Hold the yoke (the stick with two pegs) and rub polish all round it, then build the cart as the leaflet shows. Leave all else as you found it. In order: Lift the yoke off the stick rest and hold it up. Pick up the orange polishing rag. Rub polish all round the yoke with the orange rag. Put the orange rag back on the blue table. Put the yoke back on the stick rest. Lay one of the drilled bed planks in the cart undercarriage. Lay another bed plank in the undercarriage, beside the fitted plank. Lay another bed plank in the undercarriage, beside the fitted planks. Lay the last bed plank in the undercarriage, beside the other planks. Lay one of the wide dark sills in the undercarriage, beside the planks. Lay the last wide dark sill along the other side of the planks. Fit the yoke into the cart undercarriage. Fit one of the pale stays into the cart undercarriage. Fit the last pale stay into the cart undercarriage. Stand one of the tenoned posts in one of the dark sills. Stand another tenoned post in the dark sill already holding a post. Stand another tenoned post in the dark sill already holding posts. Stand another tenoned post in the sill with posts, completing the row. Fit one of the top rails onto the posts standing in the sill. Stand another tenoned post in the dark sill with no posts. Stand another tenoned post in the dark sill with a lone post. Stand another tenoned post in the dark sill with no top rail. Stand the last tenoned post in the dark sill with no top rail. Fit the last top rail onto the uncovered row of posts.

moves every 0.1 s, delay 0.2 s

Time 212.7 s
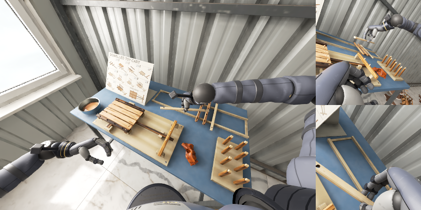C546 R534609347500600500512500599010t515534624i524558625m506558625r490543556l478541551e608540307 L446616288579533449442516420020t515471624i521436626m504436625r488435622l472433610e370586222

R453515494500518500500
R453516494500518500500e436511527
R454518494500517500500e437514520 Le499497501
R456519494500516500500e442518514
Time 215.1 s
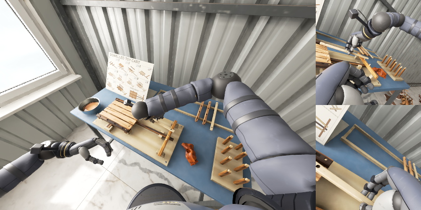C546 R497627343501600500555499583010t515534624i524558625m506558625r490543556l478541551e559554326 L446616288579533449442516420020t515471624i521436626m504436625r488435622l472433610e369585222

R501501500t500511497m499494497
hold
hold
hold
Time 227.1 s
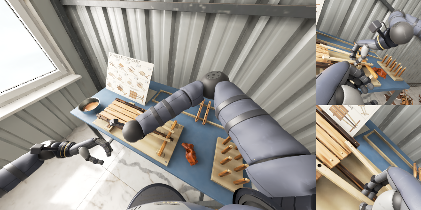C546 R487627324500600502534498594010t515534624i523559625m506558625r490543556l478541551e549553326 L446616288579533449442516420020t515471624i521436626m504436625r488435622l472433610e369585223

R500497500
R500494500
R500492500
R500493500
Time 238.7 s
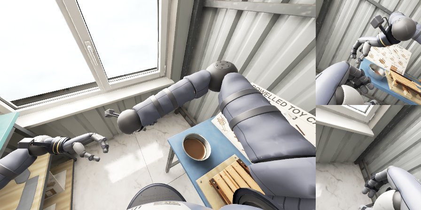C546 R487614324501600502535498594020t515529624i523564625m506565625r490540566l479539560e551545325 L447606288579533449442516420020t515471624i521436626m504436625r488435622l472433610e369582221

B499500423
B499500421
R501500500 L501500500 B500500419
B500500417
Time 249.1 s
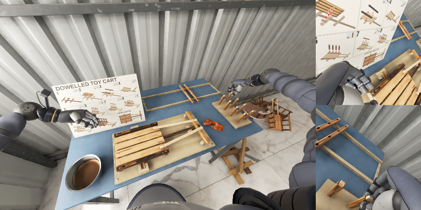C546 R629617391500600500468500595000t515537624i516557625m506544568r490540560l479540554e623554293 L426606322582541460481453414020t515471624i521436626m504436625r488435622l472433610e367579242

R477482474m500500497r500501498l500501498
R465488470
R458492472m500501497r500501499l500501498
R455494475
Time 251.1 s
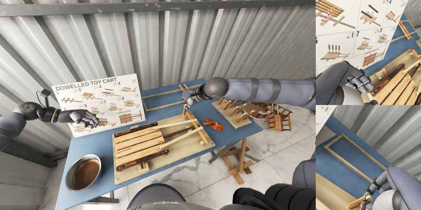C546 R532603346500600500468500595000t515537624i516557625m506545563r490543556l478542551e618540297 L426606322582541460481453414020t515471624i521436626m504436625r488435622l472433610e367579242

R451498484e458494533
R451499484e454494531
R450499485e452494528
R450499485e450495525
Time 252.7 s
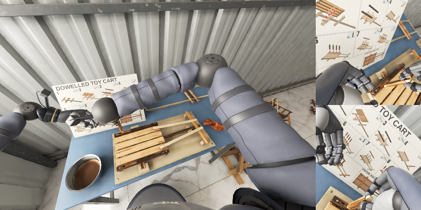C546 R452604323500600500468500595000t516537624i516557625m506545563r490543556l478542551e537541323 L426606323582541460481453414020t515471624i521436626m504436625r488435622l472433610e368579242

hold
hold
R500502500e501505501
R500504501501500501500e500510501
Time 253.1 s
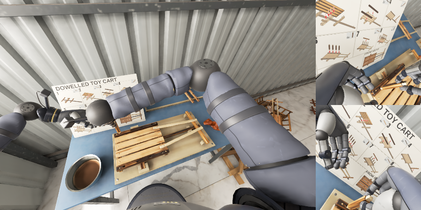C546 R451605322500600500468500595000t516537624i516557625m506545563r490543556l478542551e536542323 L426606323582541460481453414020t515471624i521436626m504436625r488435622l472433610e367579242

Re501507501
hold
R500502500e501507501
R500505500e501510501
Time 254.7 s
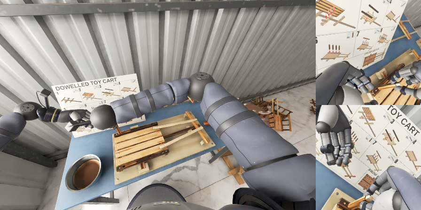C546 R451609323499600501468499595000t515537624i516557625m506545563r490543556l478542551e537553324 L426606322582541460481453414020t515471624i521436626m504436625r488435622l472433610e367579242

Rt500498500i500502500
Rt500497500i500503500
Rt500496500i499504500
Rt500496500i499504500m500499505r500500503l500498504
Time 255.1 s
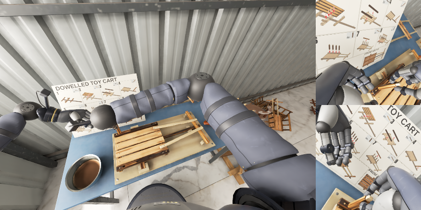C546 R451609323499600501468499595003t515534624i516559625m506545563r490543556l478542551e537553324 L426606323582541460481453414020t515471624i521436626m504436625r488435622l472433610e367579242

Rt500497500i499503500m500499504r500499504l500499503
Rt500498500i500502500m500499507r500498507l501498506
Rr500499504l501500503
R500498500m500501504r500501503l500500503
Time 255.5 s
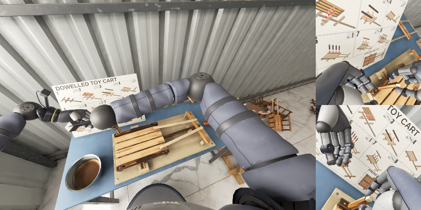C546 R451609323499600501468499595009t515530624i515564625m507544568r490541560l478540555e537553324 L426606323582541460481453414020t515471624i521436626m504436625r488435622l472433610e367579242

R500489500m500500502r500500502l500500502e500499500
R502478501m500500502r500500502e503497501
R511472503m500500502e512490503 Le500499501
R523471507m500500502r500499501l501500501
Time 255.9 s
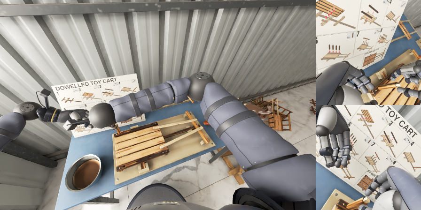C546 R452603323499600501468499595009t515530624i515564625m507544572r490541564l478540558e537553324 L426606323582541460481453414020t515471624i521436626m504436625r488435622l472433610e368579242

R537479511
R548490514r500499501
R552497516l500499501e554498502
R552499516e555499498
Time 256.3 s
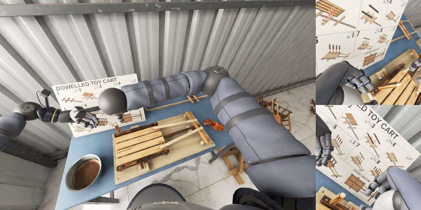C546 R469596328499600501468498595009t515530624i515564625m507543574r490540565l479540559e553549326 L426606323582541460481453414020t515471624i521436626m504436625r488435622l472433610e367579242

R552500516e556506494
R552500516e557510490
R552501516e556506485 Le500500500
R552501516e554503481
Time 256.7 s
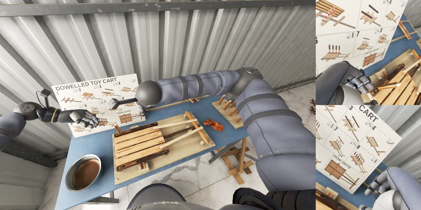C546 R489597334499600501468499595009t515530624i515564625m507543574r490540566l478539560e578552323 L426607323582541460481453414020t515471624i521436626m504436625r488435622l472433610e368579242

R552502515499500499500e553503477
R552501516e551502473
R552502516e548503470
R552501516e544502467
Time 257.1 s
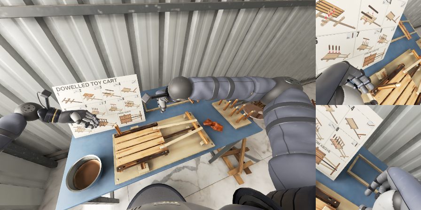C546 R515597342500600500468499595009t515530624i515564625m507543574r490540566l478539560e602553313 L426607323582541460481453414020t515471624i521436626m504436625r488435622l472433610e367579242

R552501516e541501464
R552502516e536500464
R551503516
R551503516
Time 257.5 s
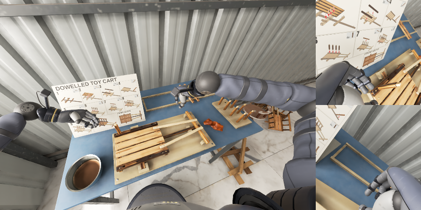C546 R538597349500600500468499595009t515530624i515564625m507543574r490540566l478539560e620553297 L426606323582541460481453414020t515471624i521436626m504436625r488435622l472433610e367579242

R552503516
R552503516
R552503516
R552503516
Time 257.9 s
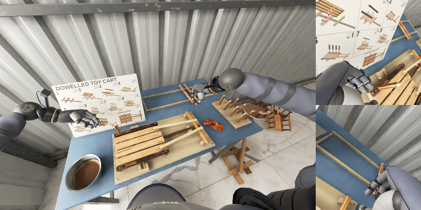C546 R558599355500600500468500595009t515530624i515564625m507543574r490540566l478539560e630554282 L426606323582541460481453414020t515471624i521436626m504436625r488435622l472433610e367579242

R552504516
R551504516
R551504516
R552504515
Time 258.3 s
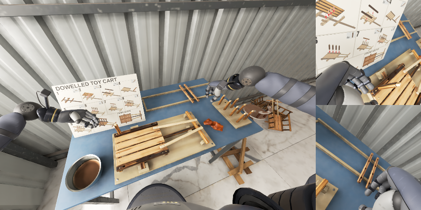C546 R580600362499600500468500595009t515530624i515564625m507543574r490540566l478539560e634554273 L426606323582541460481453414020t515471624i521436626m504436625r488435622l472433610e367579242

R552504515
R552505516
R551506516e499498503 Le500500500
R551506516500500499500
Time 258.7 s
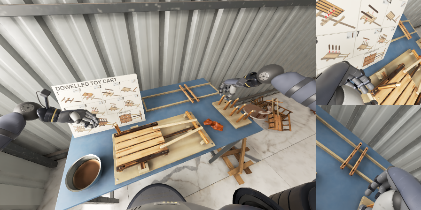C546 R606603370499600500468500595009t515530624i515564625m507543574r490540566l478539560e635554270 L426606323582541460481453414020t515471624i521436626m504436625r488435622l472433610e367579242

R550506516
R548509515
R540510512
R530510509
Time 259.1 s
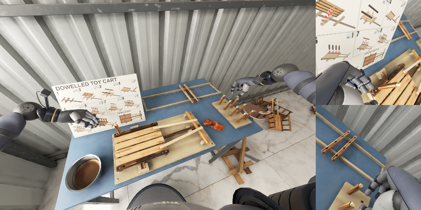C546 R625605376499600500468500595009t515530624i515564625m507543574r490540566l478539560e633555274 L426606323582541460481453414020t515471624i521436626m504436625r488435622l472433610e367579242

R516506505
hold
hold
hold
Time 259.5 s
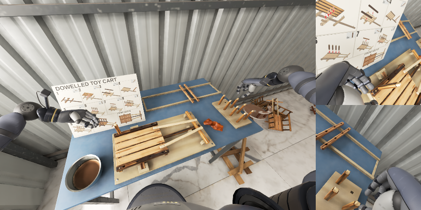C546 R633608378500600500468500595009t515530624i515564625m507543574r490540566l478539560e632556278 L426606322582541460481453414020t515471624i521436626m504436625r488435622l472433610e367579241

R501509500
R501518500
R500521500
R499519500
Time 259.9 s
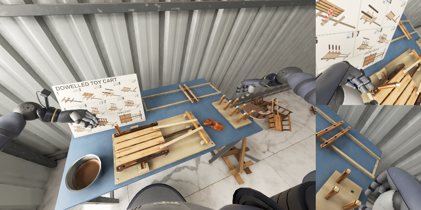C546 R634613378500600500468500595009t515530624i515564625m507543574r490540566l478539560e632557278 L426606323582541460481453414020t515471624i521436626m504436625r488435622l472433610e367579242

R499517500
R500515500
R500510500
hold
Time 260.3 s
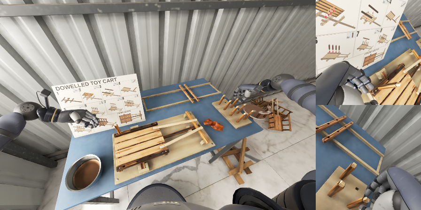C546 R633620378500600500468500595009t515530624i515564625m507543574r490540566l478539560e631559279 L426606323582541460481453414020t515471624i521436626m504436625r488435622l472433610e367579242

hold
Rt500503500i500497500
Rt500504500i500496500
Rt500504500i500496500
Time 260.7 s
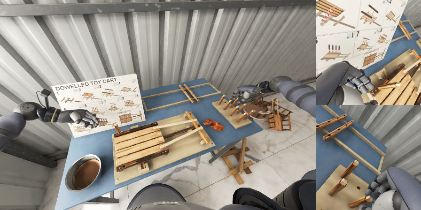C546 R633621378500600500468500595008t515530624i515564625m507543574r490540566l478539560e631560279 L426606323582541460481453414020t515471624i521436626m504436625r488435622l472433610e367579242

Rt500504500i501495500
Rt500503500i501495500
Rt500503500i501495500
Rt500501500i500498500
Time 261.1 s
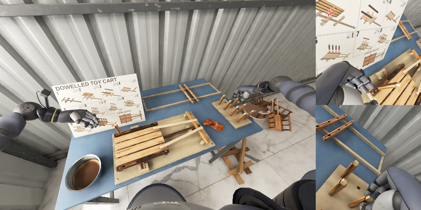C546 R633621378500600500468500595001t515535624i516558626m507544574r490540566l478539560e631560279 L426606323582541460481453414020t515471624i521436626m504436625r488435622l472433610e367579242

Rt500506498i500495498m500500499r500500499l501501499
Rt501510496i501490496m500500497r500500497l501500497
Rt501512496i502489496l501500497
Ri502489496m500500497r500500497l501500497
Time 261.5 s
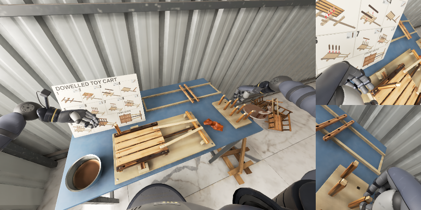C546 R633621378500600500468500595000t515536624i516556625m507544572r490540564l479539558e631560279 L426606323582541460481453414020t515471624i521436626m504436625r488435622l472433610e367579242

R500496500m500500497r500500497l501500497
R500493500m500500497
R500490500m500500497r500500497l500500498
R498487500
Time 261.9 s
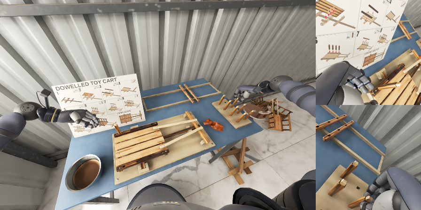C546 R633619378500600500468500595000t515536624i516556625m507544569r490540561l479539555e631559279 L426606323582541460481453414020t515471624i521436626m504436625r488435622l472433610e367579242

R488482505m500500497r500501497l500501498e500491503
R476480509
R462482506m500500497l500501498
R452488500
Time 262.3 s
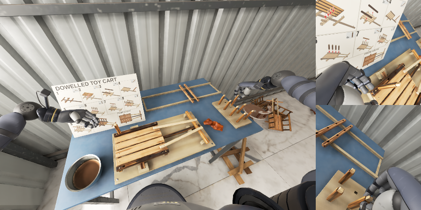C546 R626611380500600500468500595000t515536624i516556625m507544565r490540558l479540552e631556280 L426606323582541460481453414020t515471624i521436626m504436625r488435622l472433610e367579242

R448492494m500501498r500501499l500501499
R447494490
R448495487
R448495486r499502499l500501500
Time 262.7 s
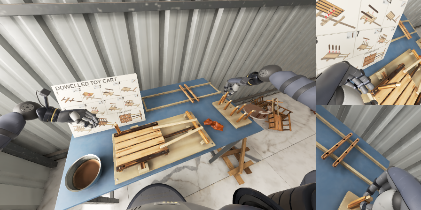C546 R606607378500600500468500595000t515536624i516556625m507545563r490541557l478541551e632555278 L426606323582541460481453414020t515471624i521436626m504436625r488435622l472433610e367579242

R448495486
R448495485e497496507
R449496484
R449497483
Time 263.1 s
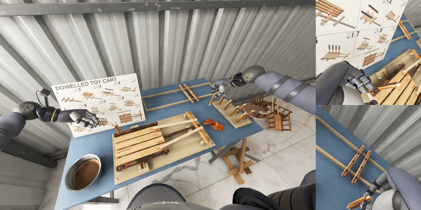C546 R584606372500600501468500595000t515536624i516556625m507545563r490543556l478542551e631554279 L426606323582541460481453414020t515471624i521436626m504436625r488435622l472433610e367579242

R449497483
R449497482
R449498482
R449498482e485496524
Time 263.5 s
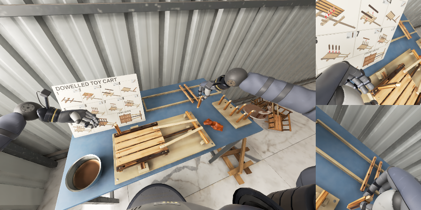C546 R558604364500600501468500595000t515536624i516556625m507545563r490543556l478542551e628555286 L426606323582541460481453414020t515471624i521436626m504436625r488435622l472433610e367579242

R449497481
R450497481
R450498481
R450498481
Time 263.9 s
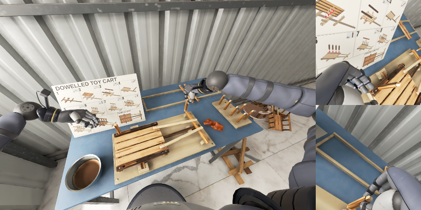C546 R539603357500600500468500595000t515536624i516556625m507545563r490543556l478542551e620554297 L426606323582541460481453414020t515471624i521436626m504436625r488435622l472433610e367579242

R450498480
R450499480e462498530
R450499480e458496529
R450499480
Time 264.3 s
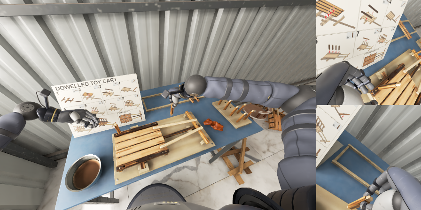C546 R517603348500600500468500595000t515536624i516556625m507545563r490543556l478542551e605554311 L426606322582541460481453414020t515471624i521436626m504436625r488435622l472433610e367579242

R450499479
R450499480
R450500480e447498518
R450501479
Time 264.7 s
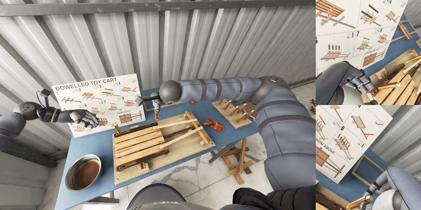C546 R492602338500600500468500595000t515536624i516556625m507545563r490543556l478542551e584554321 L426606323582541460481453414020t515471624i521436626m504436625r488435622l472433610e367579242

R451501479
R453502480
R462504483
R472505487e471502500
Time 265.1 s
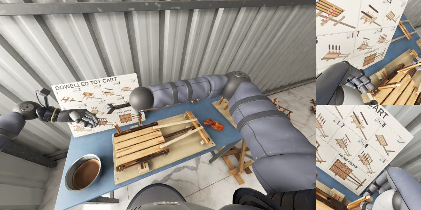C546 R471603330501600500468500595000t515536624i516556625m507545563r490543556l478542551e560554326 L426605323582541460481453414020t515471624i521436626m504436625r488435622l472433610e367579242

R486504493e483501499
Re497500500
hold
hold
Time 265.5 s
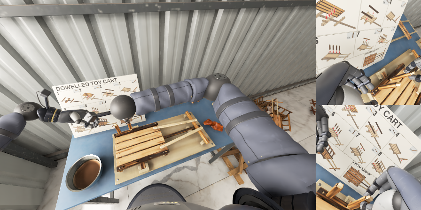C546 R466605327500600500468500595000t515536624i516556625m507545563r490543556l478542551e552556326 L426607323582541460481453414020t515471624i521436626m504436625r488435622l472433610e367579242

R500500500
Rt503511497
R499501500
R499503501501500501500
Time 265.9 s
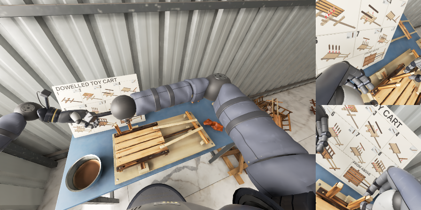C546 R466605327500600500468500595000t515536624i516556625m507545563r490543556l478542551e552555326 L426607323582541460481453414020t515471624i521436626m504436625r488435622l472433610e367579242

R499503501
hold
R500501500
R500503500
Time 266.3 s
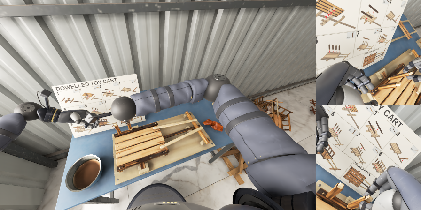C546 R465606328499600501468499595000t516536624i516556625m507545563r490543556l478542551e552556326 L426607323582541460481453414020t515471624i521436626m504436625r488435622l472433610e367579242

R500505500
R500506500t501511496
R501505500
hold
